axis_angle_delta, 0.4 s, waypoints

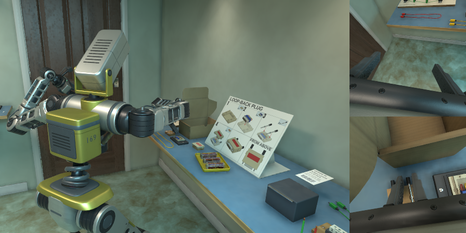R 613 -68 28, 45 -33 -83, -58 -81 1, 18. L 323 414 244, 80 -10 -59, -39 -83 -39, 110. Camera -662 -728 536, 85 44 -28, 47 -88 3

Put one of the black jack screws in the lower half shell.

right position: 0.1 -0.1 -0.3; rotation: -0.25 -0.96 0.10 0.3; gripper: 0.0
left position: 0.0 0.0 0.0
